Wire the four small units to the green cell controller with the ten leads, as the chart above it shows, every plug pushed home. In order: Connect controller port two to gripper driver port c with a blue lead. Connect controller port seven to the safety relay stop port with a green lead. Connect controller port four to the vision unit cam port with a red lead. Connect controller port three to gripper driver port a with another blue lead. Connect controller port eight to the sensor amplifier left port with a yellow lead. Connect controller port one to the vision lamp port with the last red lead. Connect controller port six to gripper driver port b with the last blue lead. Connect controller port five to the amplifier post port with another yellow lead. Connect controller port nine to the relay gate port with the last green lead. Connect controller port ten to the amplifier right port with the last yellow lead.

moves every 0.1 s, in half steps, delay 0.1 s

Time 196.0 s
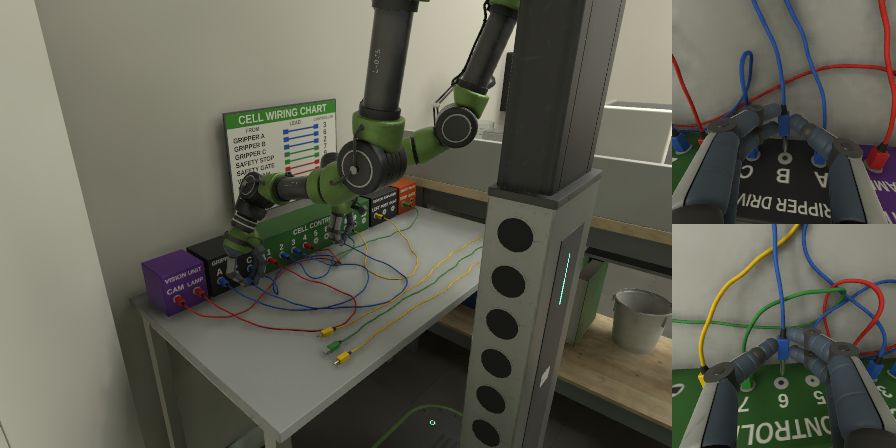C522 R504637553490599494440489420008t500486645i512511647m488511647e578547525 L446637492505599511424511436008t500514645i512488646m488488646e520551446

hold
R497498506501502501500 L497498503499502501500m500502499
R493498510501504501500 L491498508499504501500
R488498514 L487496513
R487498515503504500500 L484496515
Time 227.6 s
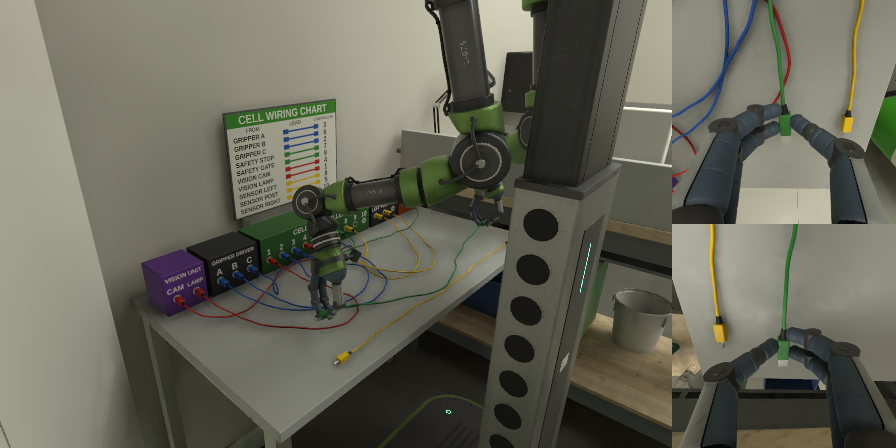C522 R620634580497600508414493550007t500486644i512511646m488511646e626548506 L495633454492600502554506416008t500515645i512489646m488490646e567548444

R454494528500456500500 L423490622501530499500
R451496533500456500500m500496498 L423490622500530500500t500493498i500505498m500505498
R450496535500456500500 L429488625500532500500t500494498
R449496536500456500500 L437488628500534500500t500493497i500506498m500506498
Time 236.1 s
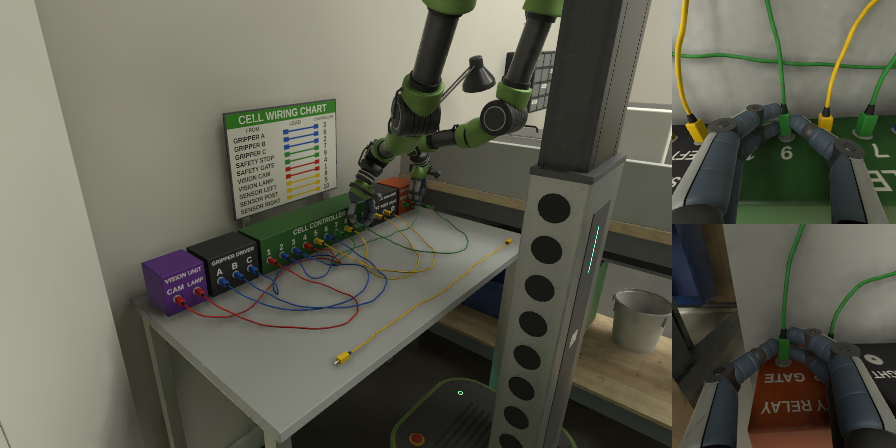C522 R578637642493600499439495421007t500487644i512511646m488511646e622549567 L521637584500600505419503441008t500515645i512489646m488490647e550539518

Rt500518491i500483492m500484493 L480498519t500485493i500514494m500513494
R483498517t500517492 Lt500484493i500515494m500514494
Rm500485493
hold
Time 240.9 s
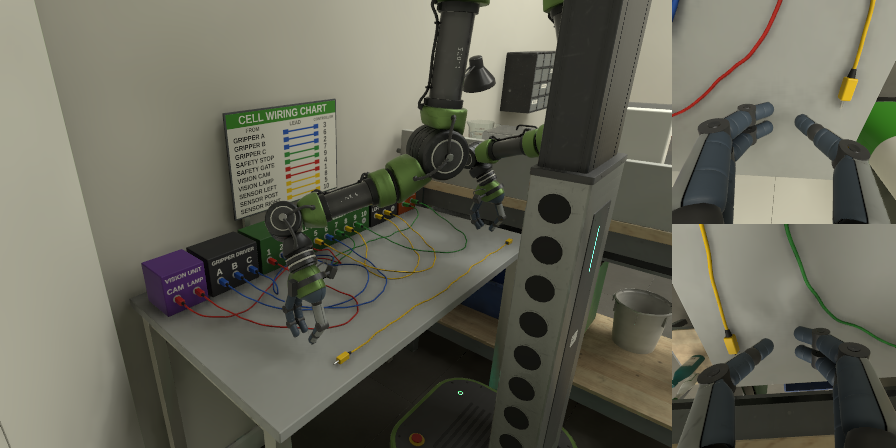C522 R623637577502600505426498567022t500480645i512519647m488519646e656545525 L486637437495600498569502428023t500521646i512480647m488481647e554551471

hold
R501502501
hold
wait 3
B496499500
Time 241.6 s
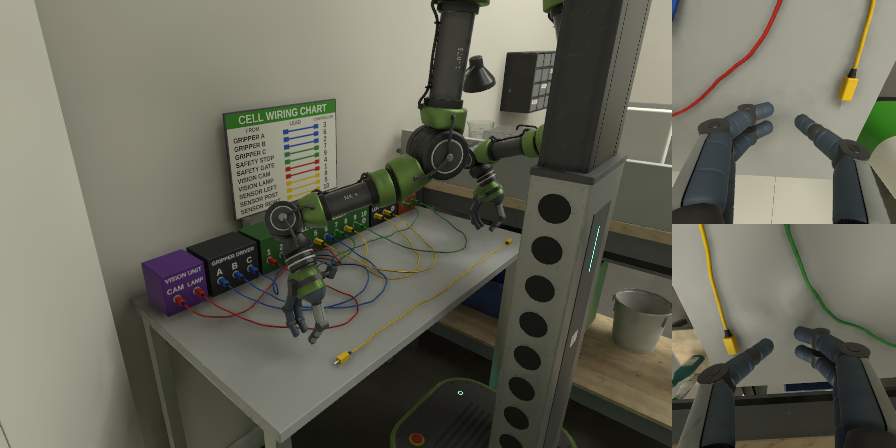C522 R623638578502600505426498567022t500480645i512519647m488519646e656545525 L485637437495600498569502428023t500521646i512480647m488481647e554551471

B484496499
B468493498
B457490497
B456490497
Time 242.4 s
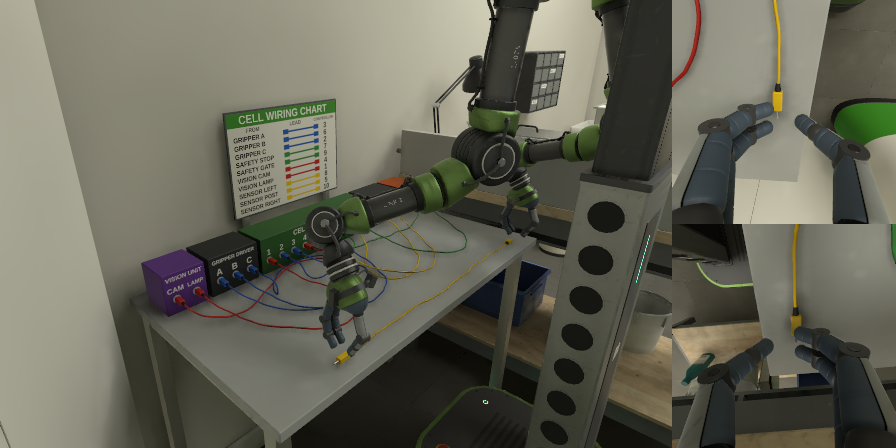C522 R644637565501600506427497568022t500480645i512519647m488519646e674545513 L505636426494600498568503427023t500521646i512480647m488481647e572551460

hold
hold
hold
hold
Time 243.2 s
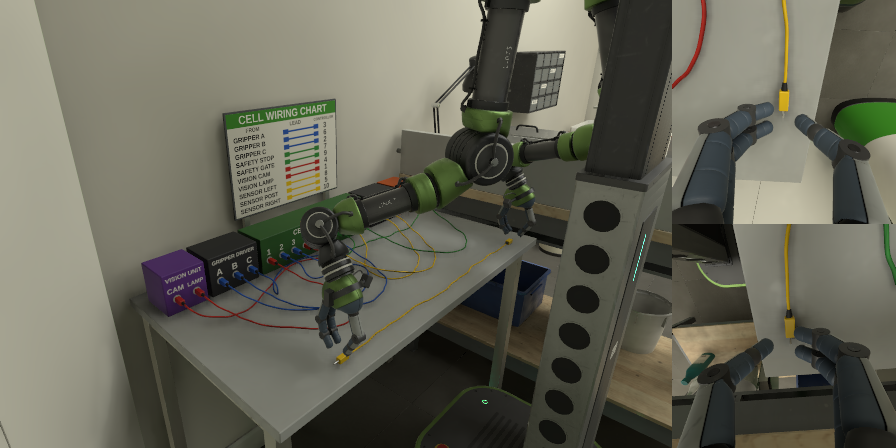C522 R641637567502600505427498568022t500480645i512519647m488519646e674545514 L503637427495600498568502427023t500521646i512480647m488481647e572551460

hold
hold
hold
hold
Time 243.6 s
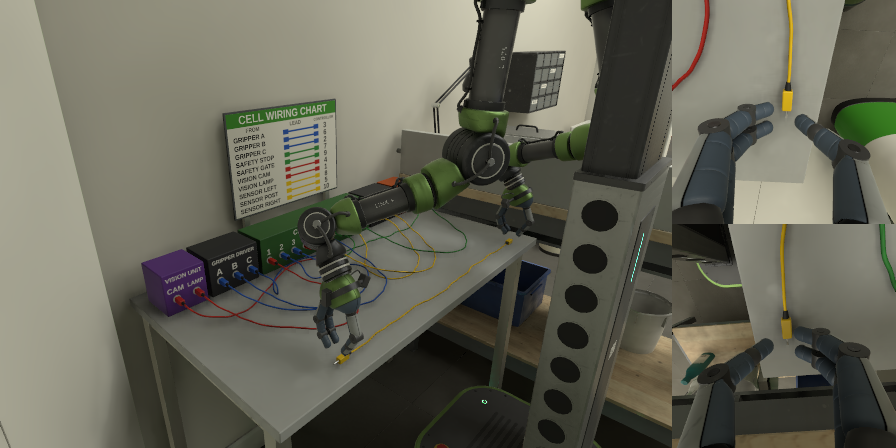C522 R641638567502600505427498568022t500480645i512519647m488519646e674545514 L502637427495600498568502427023t500521646i512480647m488481647e572551461

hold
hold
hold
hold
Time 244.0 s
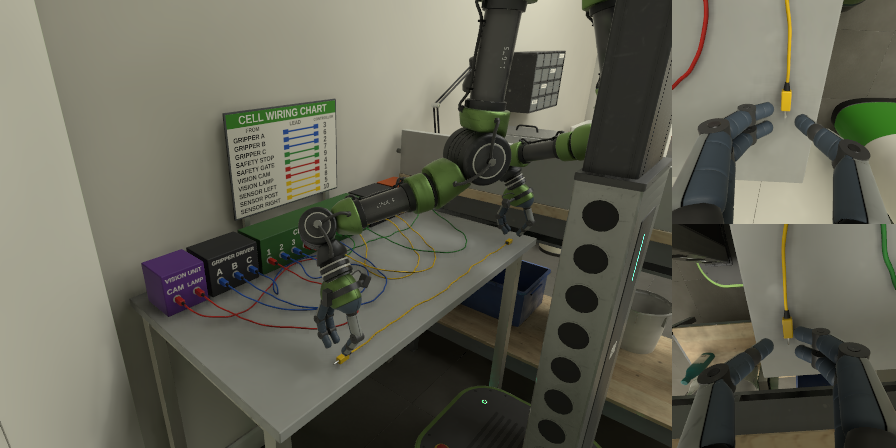C522 R641638567502600505427498568022t500480645i512519647m488519646e674545514 L502637427495600498568502427023t500521646i512480647m488481647e572551460

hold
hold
R499504499501500501500 L506504503501500501500
R494510497503500503500 L510510507503500503500
R490516496504500504500 L513514510504498504500
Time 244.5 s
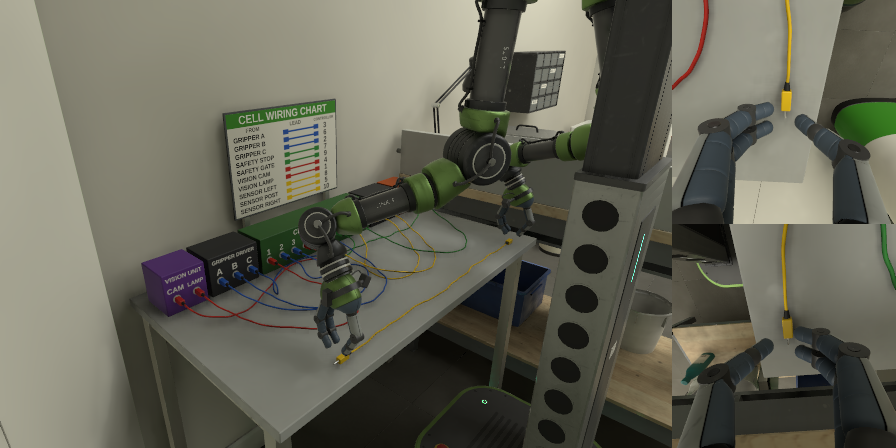C522 R641638567502600505427498568022t500480645i512519647m488519646e674545514 L503637427495600498568502427023t500521646i512480647m488481647e572551461

R489518494504500504500 L514516511504498504500
R490518496504500504500 L514516509504498504500
R492518497504498504500 L513518507504498504500
R494520497 L510520504
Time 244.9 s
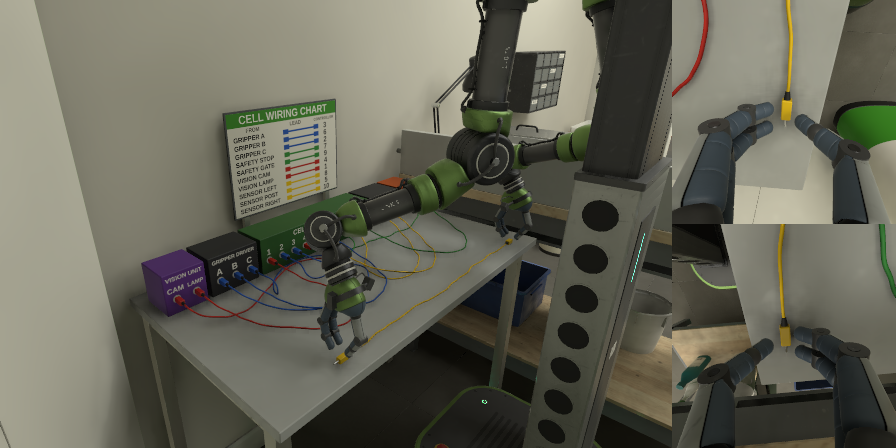C522 R639640566500600507427495568022t500480645i512519647m488519646e675545515 L504640429493600500569505428023t500521646i512480647m488481647e574551461

R496522499 L507522504
R499522499 L504522504
R500520500 L501522501
R500514500
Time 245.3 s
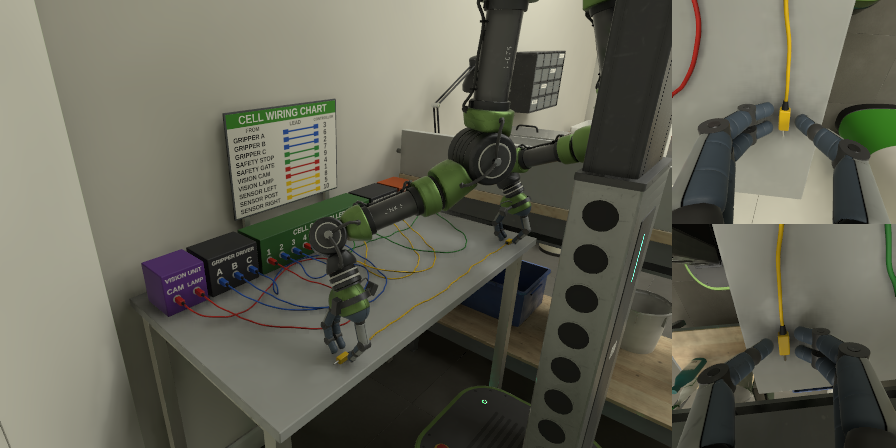C522 R638644566499600509426493567022t500480645i512519647m488519646e675545516 L506643430492600501569507428023t500521646i512480647m488481647e574551461

L500508500
hold
Rt500503501i500496500m500496500 Lt500497500i500505500m500505500
Rt500503501i500495500 Lt500496501
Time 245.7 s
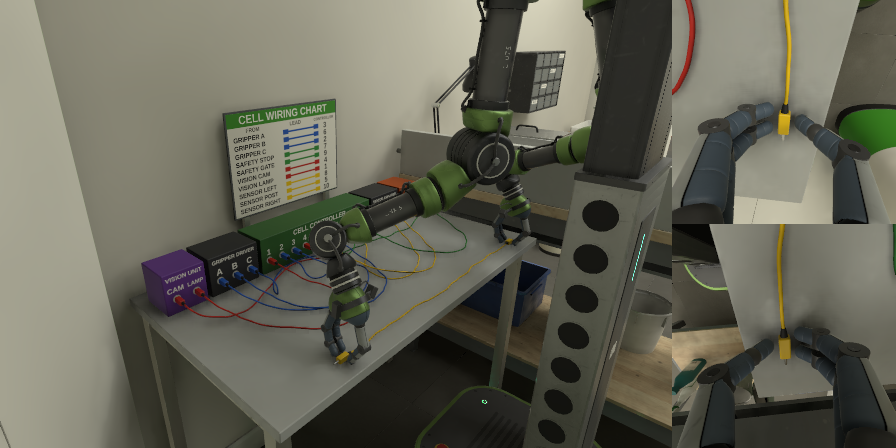C522 R638645566499600508426493567022t500480645i512519647m488519646e674546516 L506645430492600501569506428022t500520645i512480647m488481647e573551461

R499506501t500503501i500495500m500496500 Li500505500m500505500
Rt500504500i500495500m500496500 Lt500496501i500505500m500505500
Rt500505500m500496500 L500506503t500498499i500502499m500502499
Rt500503499i500498499m500498499 Lt500492497i500506498m500506498
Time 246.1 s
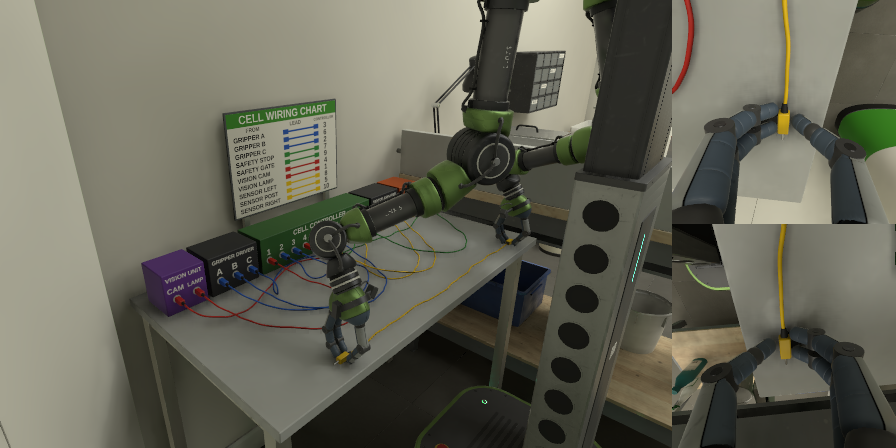C522 R638645566499600508426494567014t500483645i512514647m488515646e674546516 L506645429492600501569506428013t500517646i512486647m488486647e573551461

Rt500508497i500494498m500494498 L500506503t500490496i500507497m500507497
Rt500511495i500491496m500491496 Lt500489496i500509497m500509497
Rt500512495i500490496 Lt500489495i500510496m500510496
Ri500490496m500491497 Lt500489496
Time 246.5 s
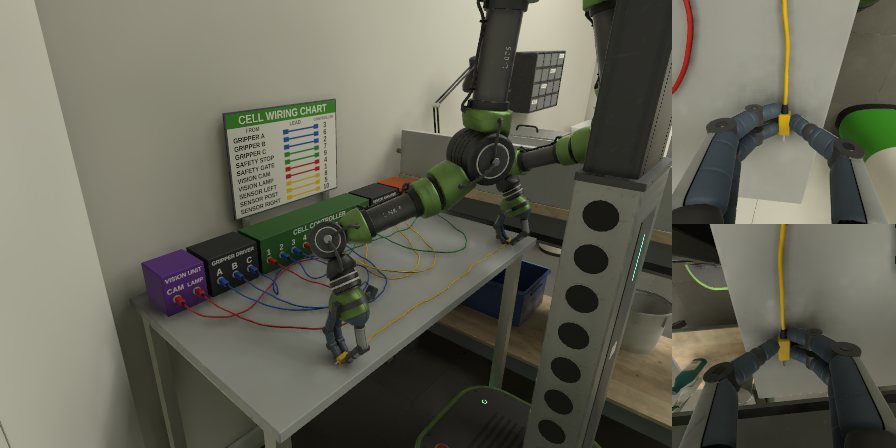C522 R638645566499600508426494567007t500487644i512512646m488512646e674546516 L506645430492600501569506428008t500513644i512488646m488489646e573551461

Rt500511496m500490497
Ri500490496m500490496
hold
hold
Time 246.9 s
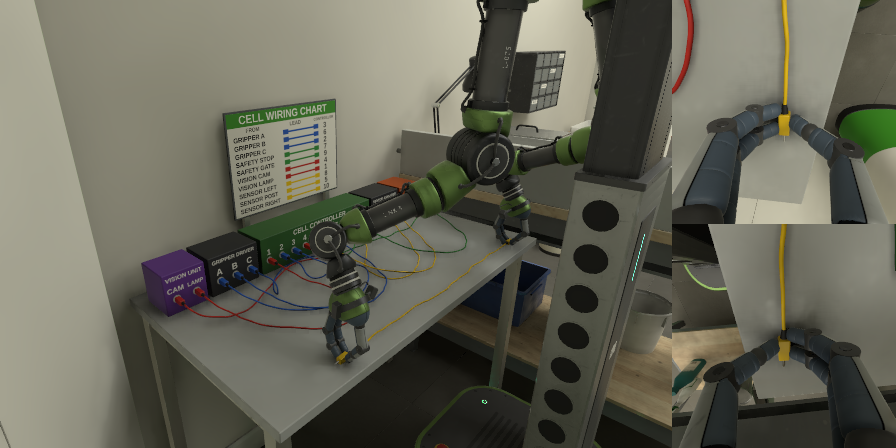C522 R638645566499600508426493567006t500488643i512511646m488511646e674546516 L506645430492600501569507428007t500513644i512488646m488489646e573551461

R501500501 L501502501
R500496500 L501498501
R499490499 L503492503
R499484499t500509497i500492497m500493497 L504486504
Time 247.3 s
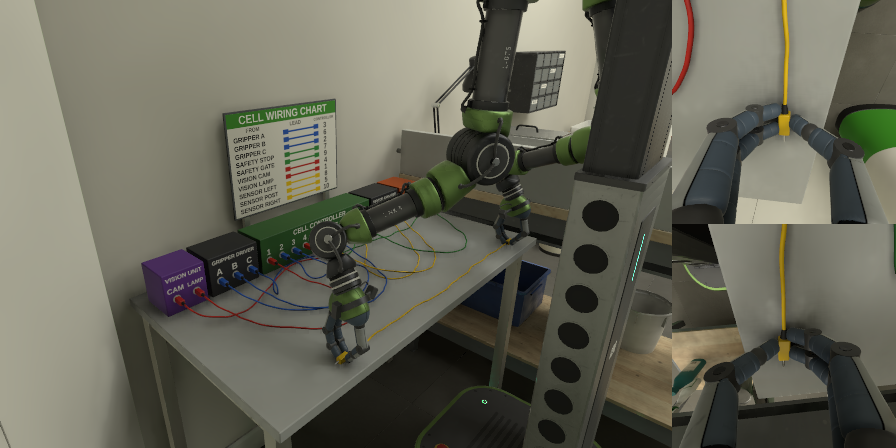C522 R638645566499600509426493567006t500487644i512511646m488511646e674546516 L506645430492600501569507428007t500513644i512488646m488489646e573551461

R499482499t500506498i500494498m500495498 L504480504t500494498i500506498m500506498
R499480499 L504478501
R500480497 L504480501
R499480496i500494498 L504480501t500494498
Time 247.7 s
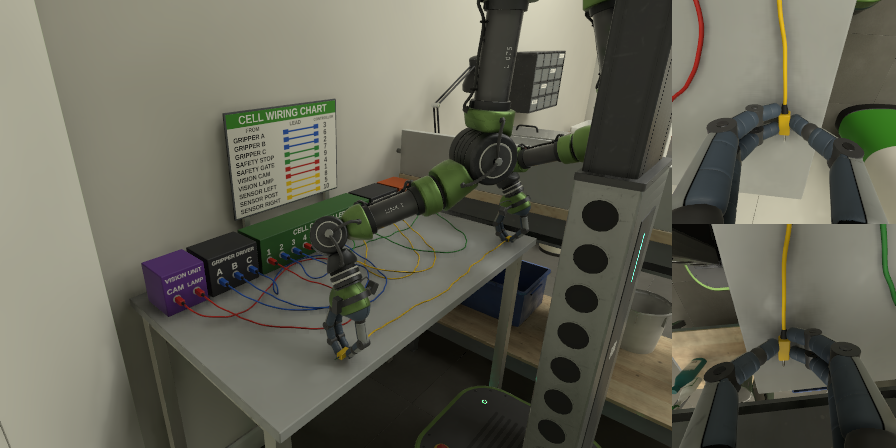C522 R637642566499600509426493567007t500487644i512511646m488512646e675545516 L506642430492600501569507428008t500514644i512488646m488489646e575551461

R499482496 L504482504
L503486503i500506498
Rt500506498m500495498 Lt500495498m500505498
hold
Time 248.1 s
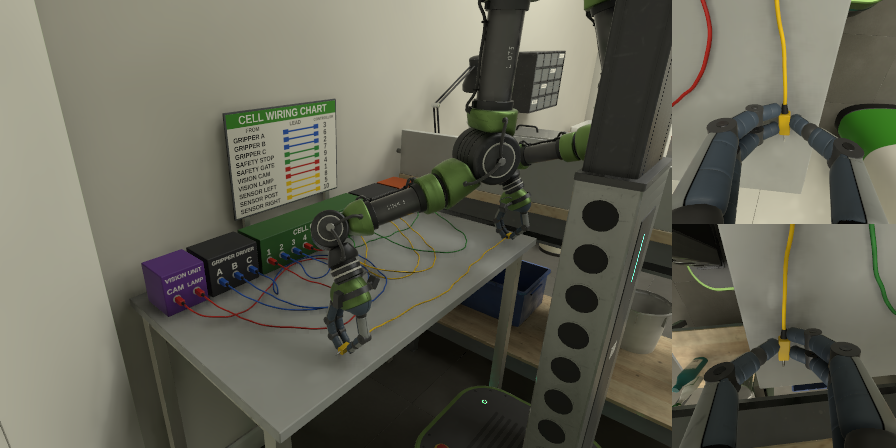C522 R637640565499600509426493567007t500487644i512511646m488512646e677545515 L506640431492600501569507428008t500514645i512488646m488489646e577551462

hold
Rt500505498i500495498
hold
R493494501499496501500 L498492510500506500500
R477482505500488503500 L494482525500514500500
R462472512500478503500 L495470549501526501500
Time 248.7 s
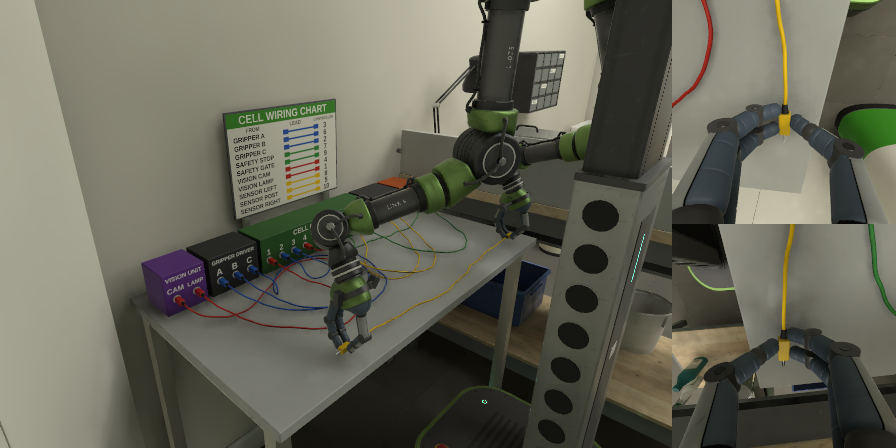C522 R637639565499600509426493567007t500487644i512511646m488512646e677545515 L506639431492600501569507428008t500514645i512488646m488489646e577551462

R449464519501466501500 L500464575501536501500
R446468525500460500500 L516468599503544500500
R452476530500456500500 L531476618503546500500
R460486536499454501500 L546486628501546499500t500493498i500506498m500506498
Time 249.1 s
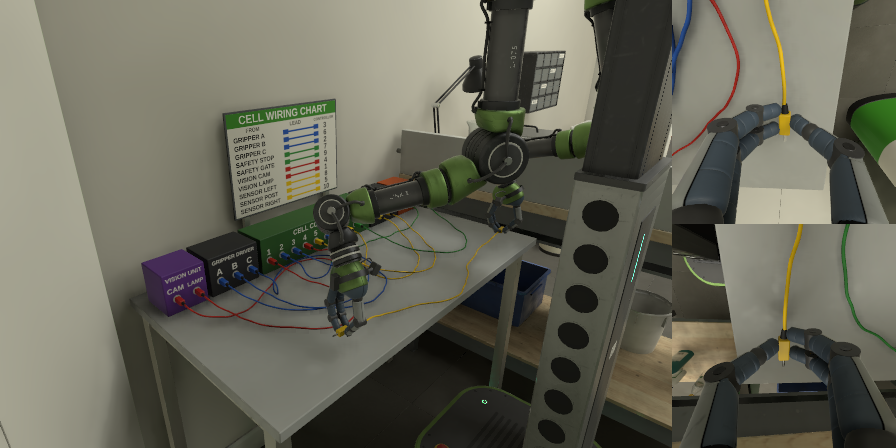C522 R630635568496600509417492555007t500487644i512511646m488512646e677546520 L506634441492600503556507417008t500514645i512488646m488489646e582551462

R467492538499454501500 L555492631503546500500t500492497i500507497m500507497
R468494539500454503500 L558494631503546500500t500491497i500508497
R468494539501454501500 L558496631503544500500
R467494541501454501500 L558496631503544500500t500492497
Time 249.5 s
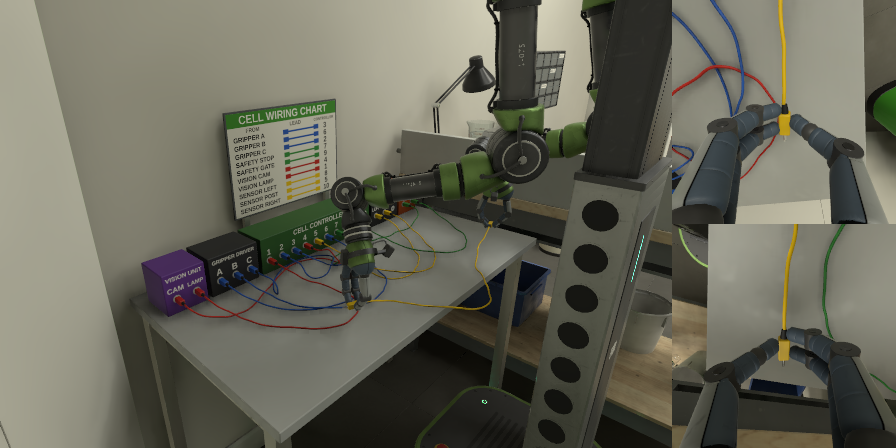C522 R624633573494600506406492533007t500487644i512511646m488512646e674548524 L513633462493600505533507406008t500514645i512489646m488489646e592550458

R467494541501452501500 L558496631503544500500
R467494541501454501500 L556496632504546499500
R470496541501454501500 L558496634504546499500
R470494541501454501500 L559496632504546499500
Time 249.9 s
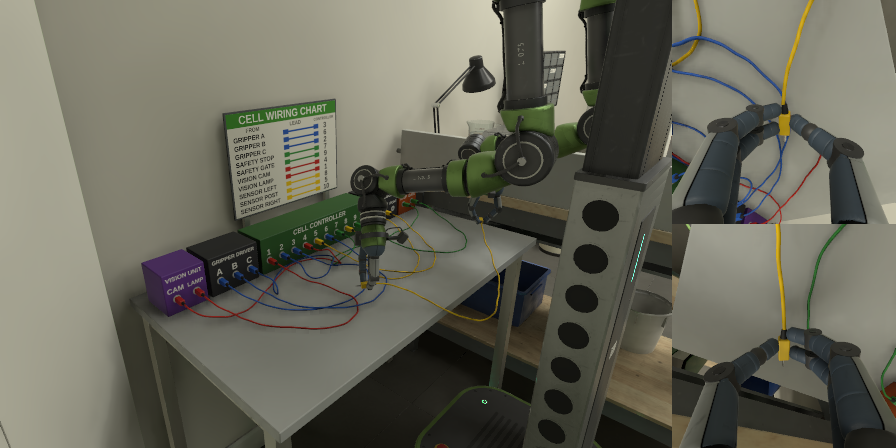C522 R618632580491600505401491508007t500487644i512511646m488512646e670549528 L522632482494600507510507401008t500514645i512489646m488489646e592549451

R470496541500454500500 L558496634504546499500
R468494539501454501500 L558496634504544499500
R467494541501454501500 L558496634504544499500
R468494539501454501500 L558496634501544499500
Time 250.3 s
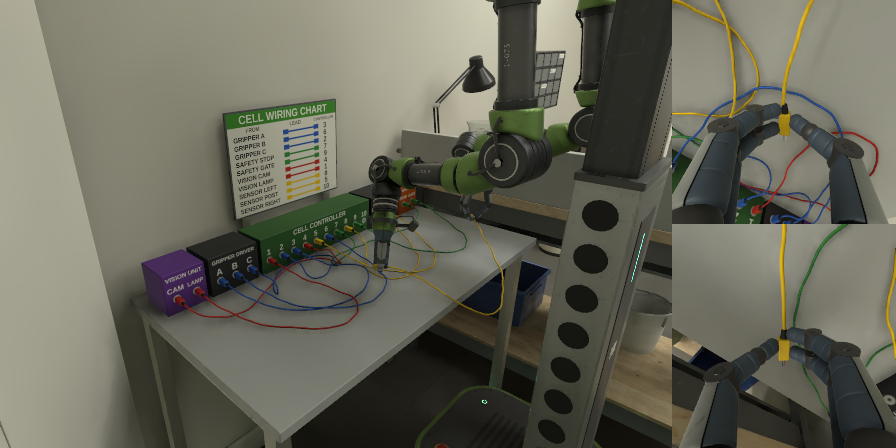C522 R613631586490599502402491482007t500487644i512511646m488512646e666550531 L531631503496600509485508402008t500514645i512489646m488489646e585550450

R467494541501454501500 L558496634501546499500
R468496539501454501500 L558494634501546499500
R468496539501454501500 L558494634503546497500
R468494539501454501500 L558494634503546497500
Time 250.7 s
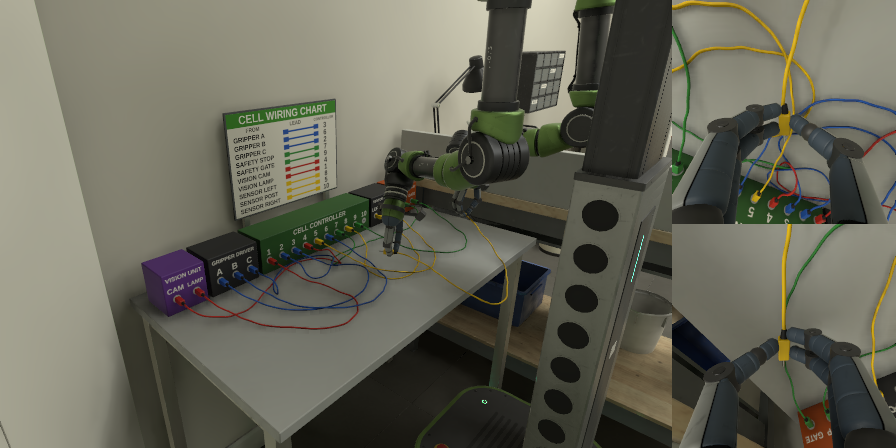C522 R608631593489599500410490458007t500487644i512511646m488512646e663550533 L540631524499600510461508408008t500514645i512489646m488489646e578551458

R468494539501454501500 L558494634504544499500
R468494539501454501500 L558494631503544500500
R470494538501456501500 L556494627503542500500
R474494534501460501500 L549494614501540499500
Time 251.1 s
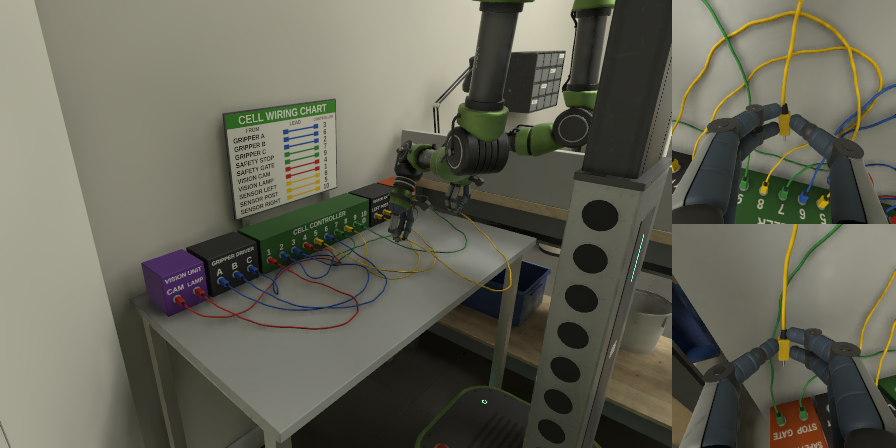C522 R602630599489599497423490437007t500487644i512511646m488512646e659551536 L549630546502599511440509421008t500514645i512489646m488489646e574551472

R478494527501468501500 L541494594501532499500
R486496517500478500500 L529496564501524499500
R491498508500488500500 L518496536t500494498i500506497m500505498
Lt500496499i500505498m500504499
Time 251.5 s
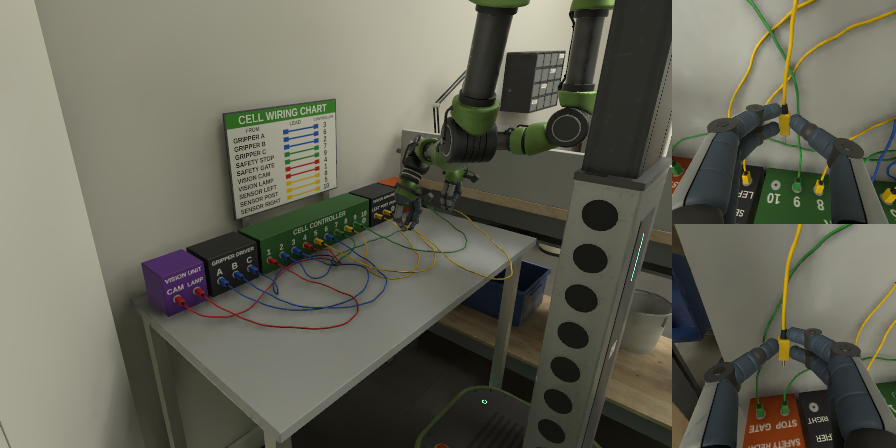C522 R599630604489599495437489423007t500487644i512511646m488512646e657551538 L556630562504599510426510434008t500514645i512489646m488489646e574548486

R499498499501498501500
hold
hold
B501500500
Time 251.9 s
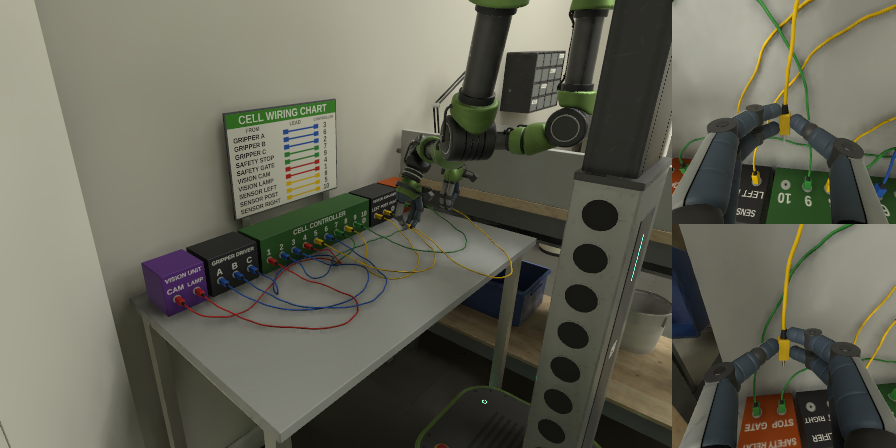C522 R598629605489599495439489422007t500487644i512511646m488512646e656551538 L557629564505599510424510436008t500514645i512489646m488489646e574548487

B508500500
Li500504499 B520499500
Lm500503499 B534499501
B543499501
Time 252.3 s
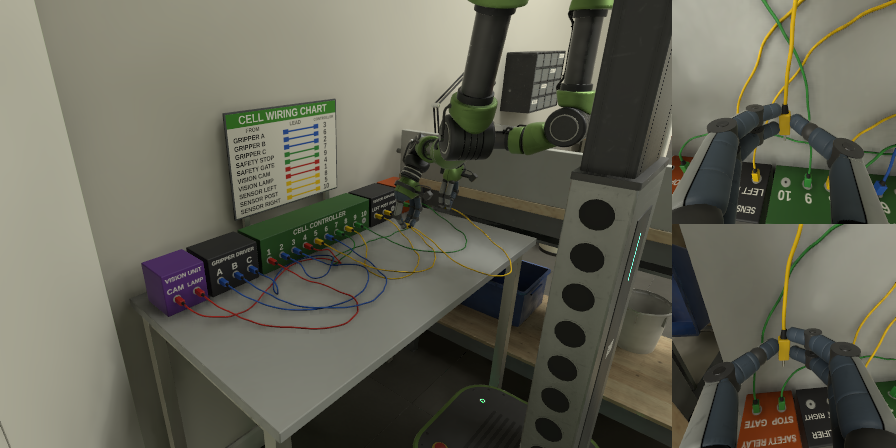C522 R597629606489599496439490421007t500487644i512511646m488512646e654551541 L555629566504599511424510436008t500514645i512489646m488489646e572548490

B547499501
R494502503499500499500 B545499501
Lt500496499 B537499501
B524499501
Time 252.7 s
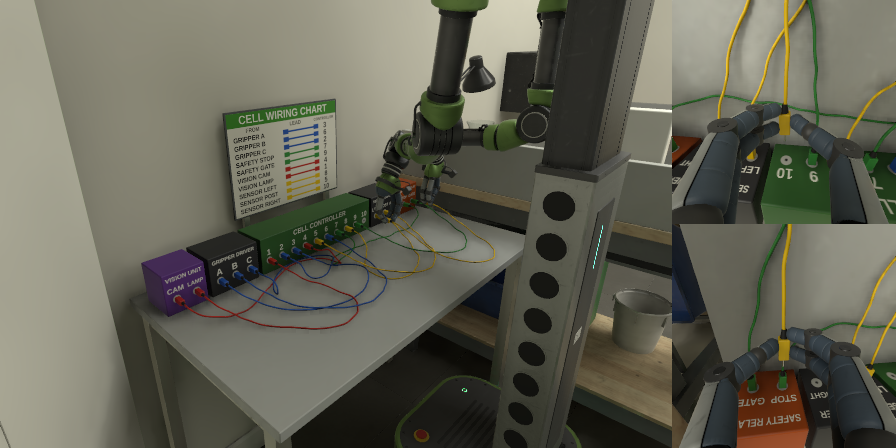C522 R582630621489599495439489421007t500487644i512511646m488512646e641551554 L541630580505599510424510435009t500514645i512488646m488489646e559548502

L509494489
Li500503499
Lt500496499
hold
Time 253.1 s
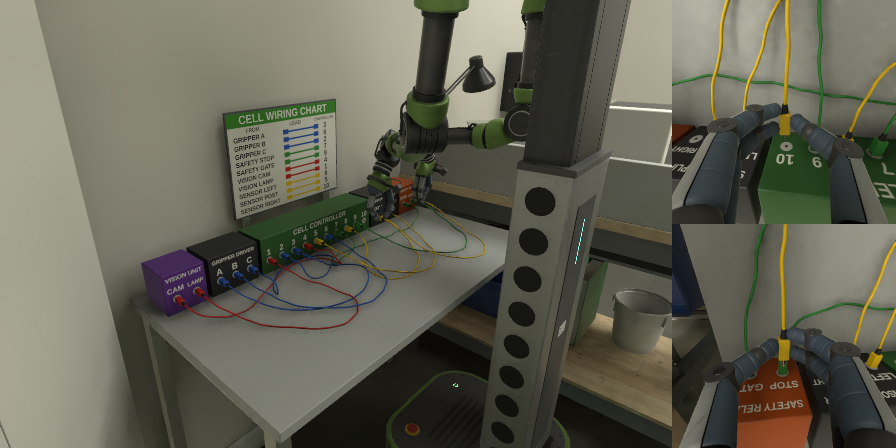C522 R578629624489599495439489421007t500487644i512511646m488512646e638551557 L537629584505599510424510435009t500515645i512488646m488489646e555548506

R494502506 Lt500497499m500502499
hold
hold
hold
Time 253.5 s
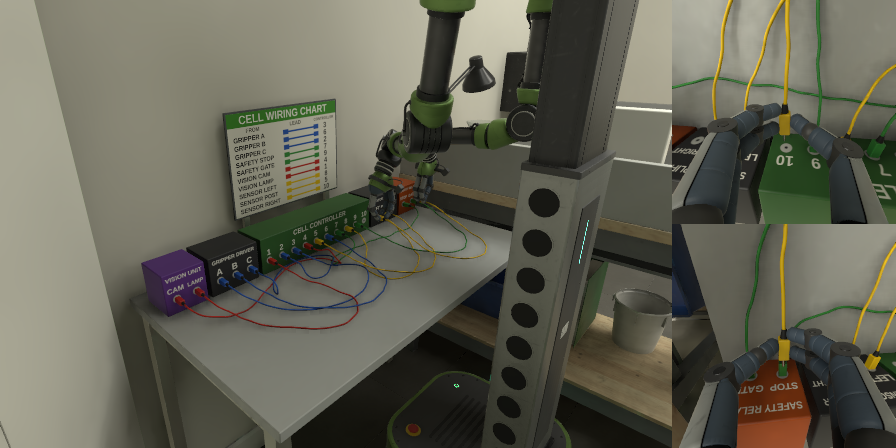C522 R579629624489599495439489421007t500487644i512511646m488512646e637551558 L538629584505599511424510435009t500515646i512488646m488489646e555548507

hold
hold
hold
hold
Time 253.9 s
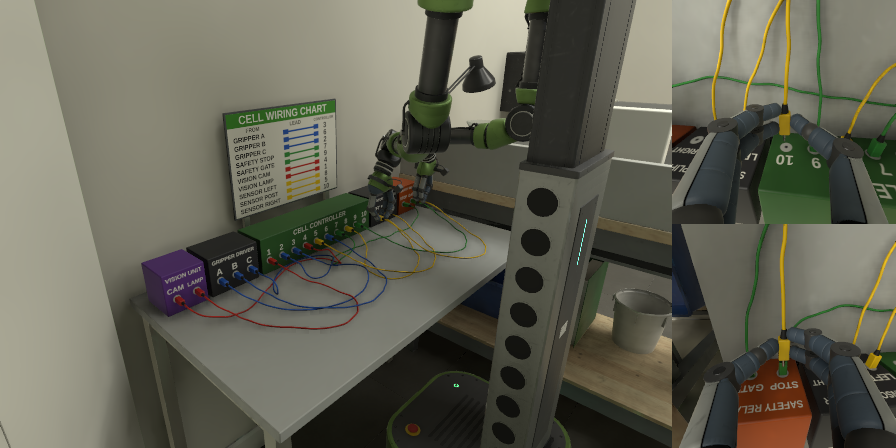C522 R579629624489599495439489421007t500487644i512511646m488512646e637551558 L538629583504599511424510435009t500515646i512488646m488489646e555548506

hold
L497510503
L497518503
L494526503
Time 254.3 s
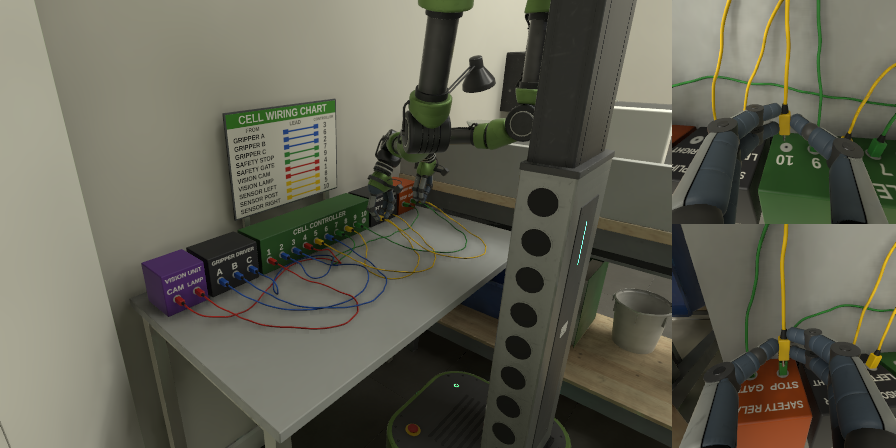C522 R578629624489599495439489421007t500487644i512511646m488512646e637551558 L537630584505599511424510435009t500515646i512488646m488489646e555548507

L493528504
L491530506
L493528507
L494518506
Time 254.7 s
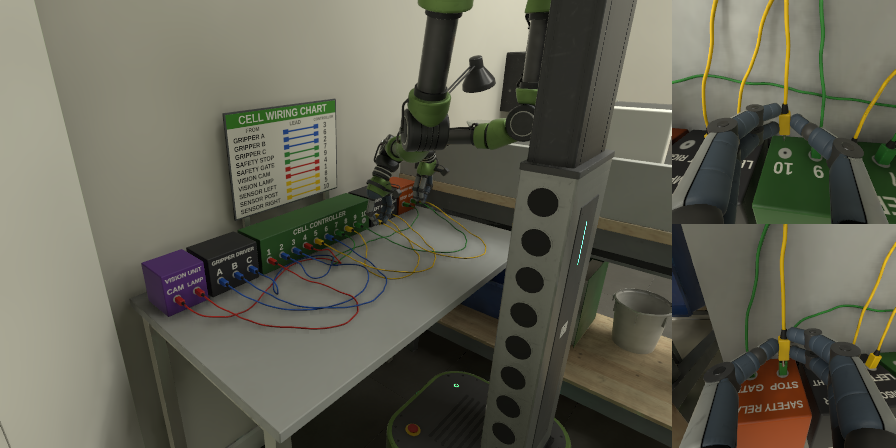C522 R579629624489599495439489421007t500487644i512511646m488512646e637551558 L536634585505599511424510435009t500515646i512488646m488489646e555547510

hold
L499502499
hold
hold
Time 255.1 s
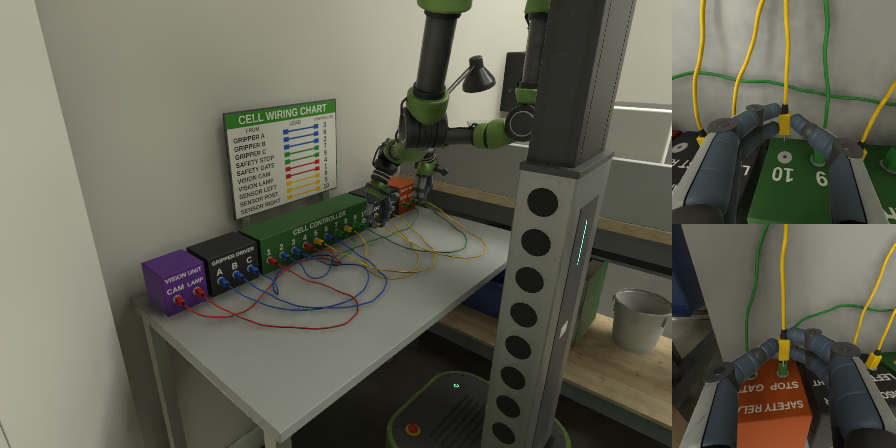C522 R579629624489599495439489421007t500487644i512511646m488512646e637551558 L536637586505599511424510435009t500515646i512488646m488489646e554546512

hold
L496500504
L490498510
L484498515
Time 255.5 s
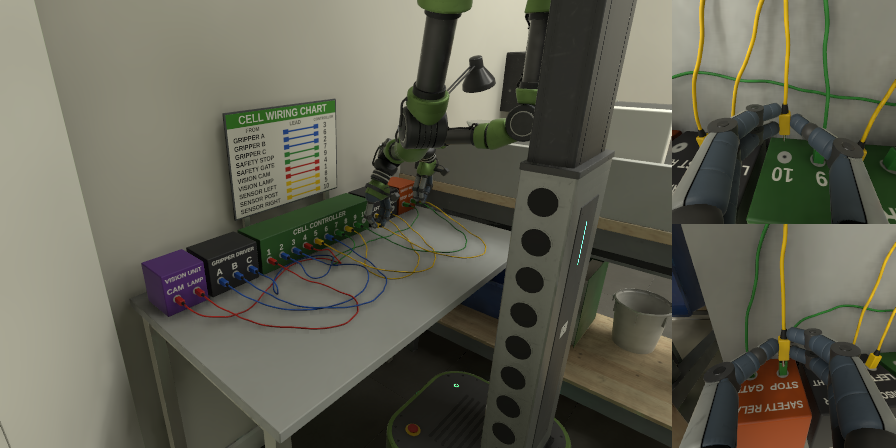C522 R579629624489599495439489421007t500487644i512511646m488512646e637551558 L535637586505599511424510435009t500515646i512488646m488489646e554546512

L481498515
L483498514500498500500
L483498514
L483498514
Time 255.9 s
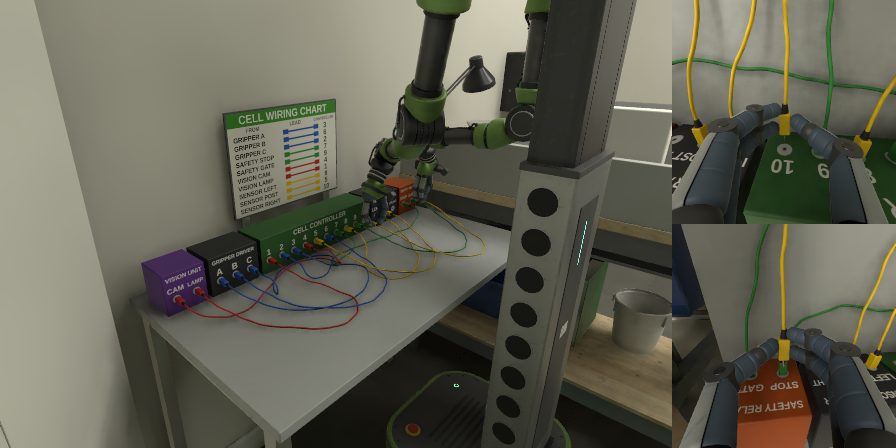C522 R579629624489599495439489421007t500487644i512511646m488512646e637551558 L532637589505599511425510435009t500515646i512488646m488489646e553545515

L481498515
L481498515
L483498517t500495498m500503499
L481500515501500501500t500492496i500507497m500505498
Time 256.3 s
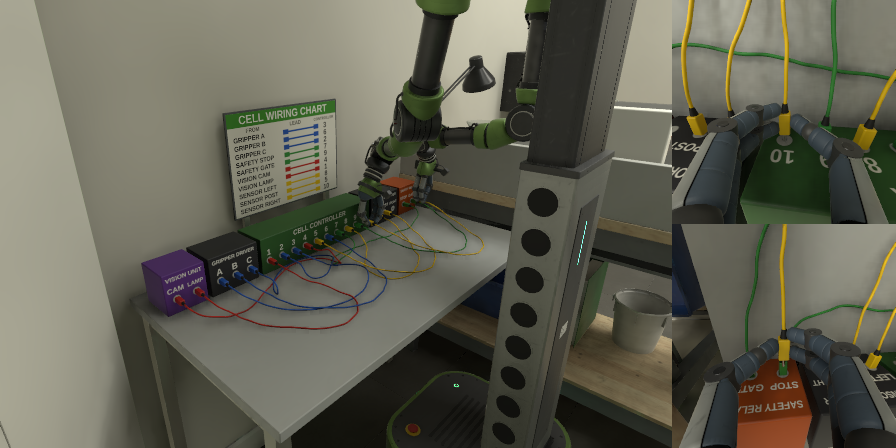C522 R579629624489599495439489421007t500487644i512511646m488512646e637551558 L530637591505599510425510435009t500515646i512488646m488489646e552543519

L481498518t500488495i500510496m500509497
L480498519t500487494i500512495m500511496
L478496521t500485493i500515494m500513495
L481498518i500515493
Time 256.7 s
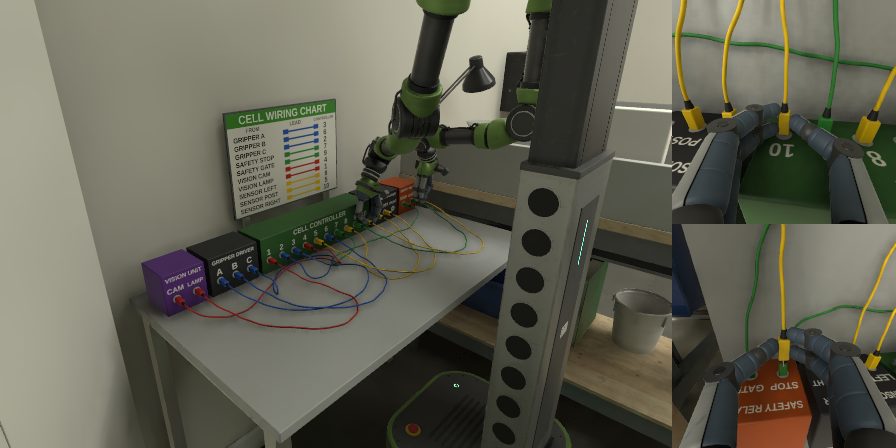C522 R579629624489599495439489421007t500487644i512511646m488512646e637551558 L528637593504599510425510435007t500513644i512488646m488489646e551542522

Lt500484492i500514494m500513494
hold
hold
Ri500494497 Lt500483492i500516494m500515494
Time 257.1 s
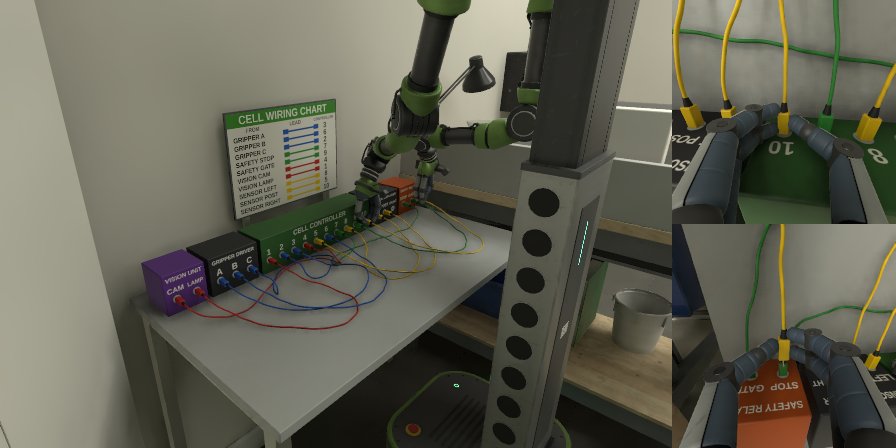C522 R579629624489599495439489421007t500487644i512511646m488512646e637551558 L527637593505599510425510435007t500512644i512488646m488489646e550541524

Li500516493
Lt500482491m500516493
hold
hold
L493498507501500501500t500491496i500509497m500508497
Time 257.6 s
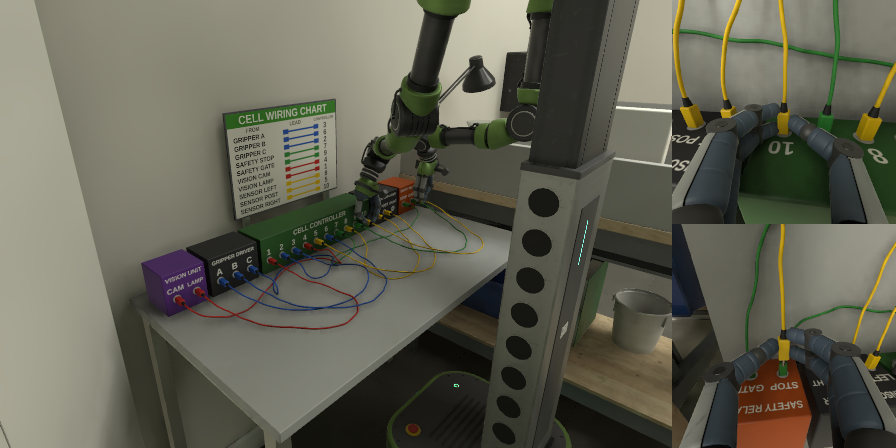C522 R579629624489599495439489421007t500487644i512511645m488512646e637551558 L527637593505599510425510435007t500512644i512487646m488489646e550541524

L499500501500500500500t500501500i500501500m500501500
L499500499t500502500i500499500m500499500
Lt500502500i500497500m500497500
L500500497t500503500i500497500m500496500
L503496497t500503500i500497500m500496500
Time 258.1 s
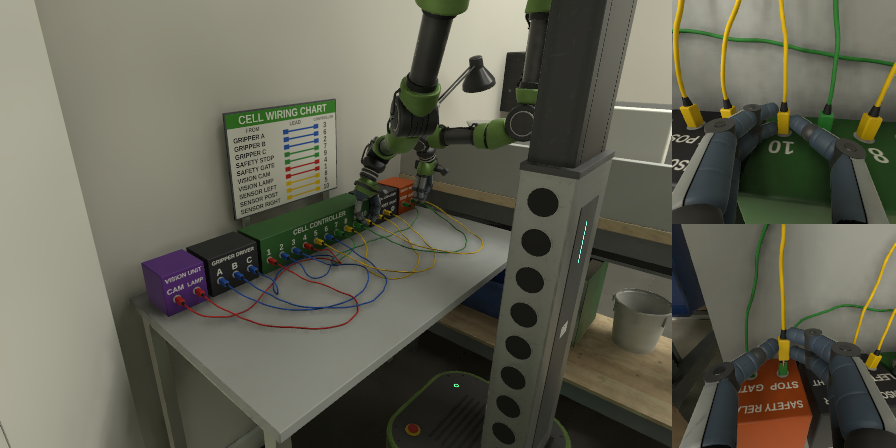C522 R578629624489599495439489421007t500487644i512511645m488512646e637551558 L527637593505599509425510435011t500514644i512485647m488487646e550541523

L512480489t500501500m500496501
L520462475500498500500m500496501
L518456452500490500500m500497500
R499498496 L510460429500478500500t500502501i500499500m500498500
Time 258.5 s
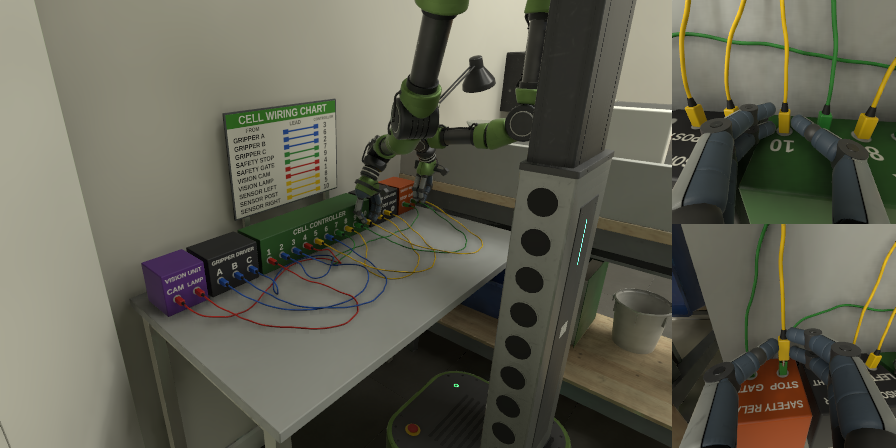C522 R578629624489599495439489421007t500487644i512511645m488512646e637551558 L528635592505599510425510435016t500516644i512482647m488483646e551543520

R486498483 L493472412500466500500t500503501m500498500
R468500470 L482484404500460500500t500503501i500499500
R447502454 L473492401500456500500t500503501i500499500
R434504447 L471496400500454500500
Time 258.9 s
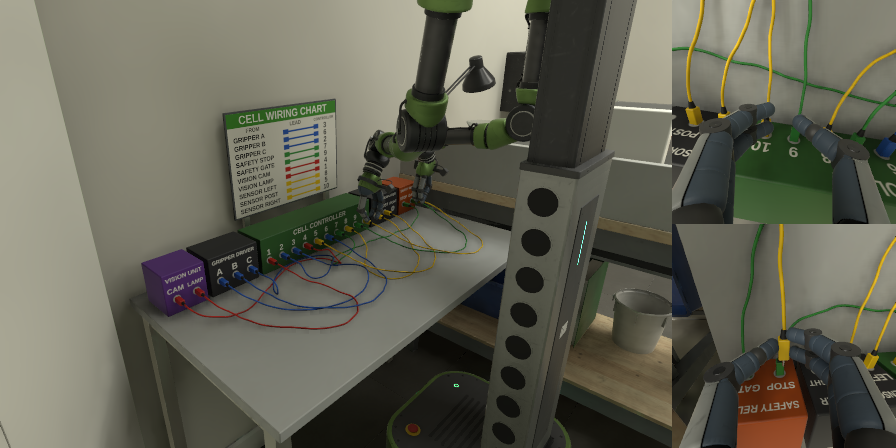C522 R577629623489599495439489421007t500487644i512511645m488512646e637551558 L528630581503599511435510424020t500519645i512481647m488481646e553548507

R436516451 L472496402499454499500
R447528462 L473496406499456499500
R464538480 L479496420500464500500
R478538491 L483498439500472500500
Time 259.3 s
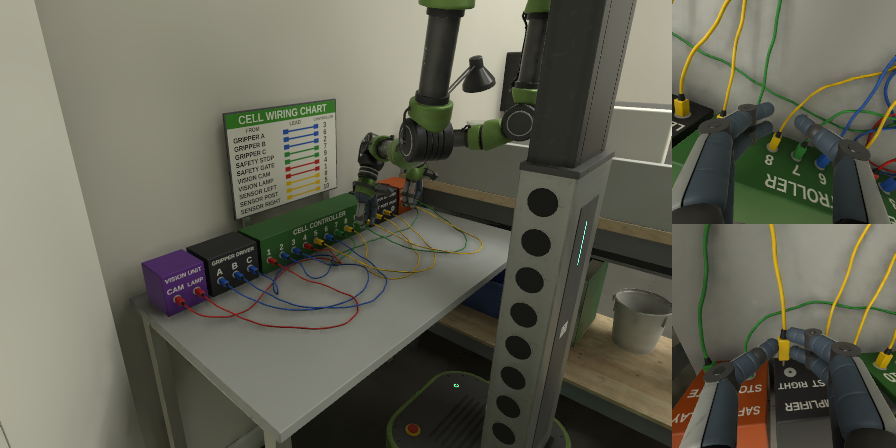C522 R567632615489599495439490421007t500487644i512511645m488512646e633551561 L524629565501599511456510411022t500520645i512481647m488481646e554550494

R489528500 L491498462
hold
hold
hold
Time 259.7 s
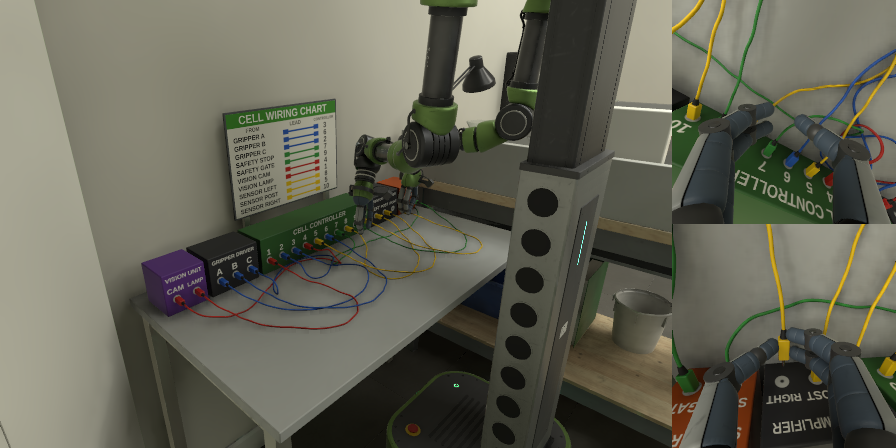C522 R564637614489599495439490421007t500487644i512511645m488512646e630551563 L521629558500599511467511406022t500520645i512481647m488481646e555551489

hold
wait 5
R496500504
R491498508500502500500
R486498514
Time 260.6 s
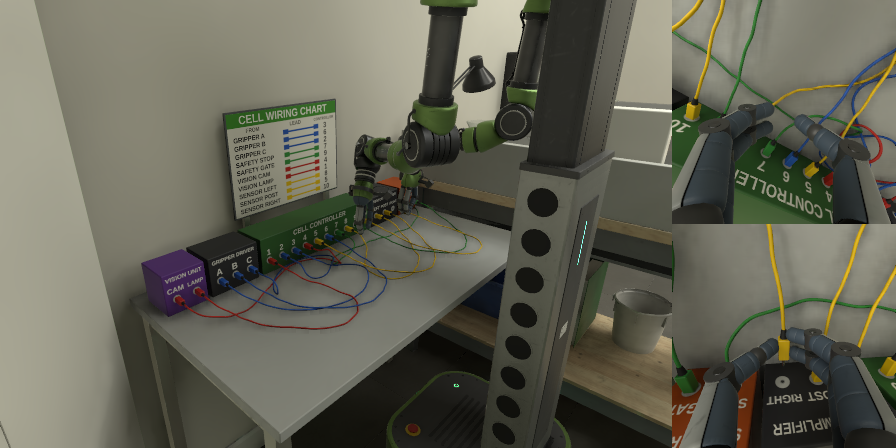C522 R564637615489599495439489421007t500487644i512511645m488512646e630551563 L521629558500599511467510406022t500520645i512481647m488481646e555551489

R484498515
R483500517500502497500
R483498517
R483498517
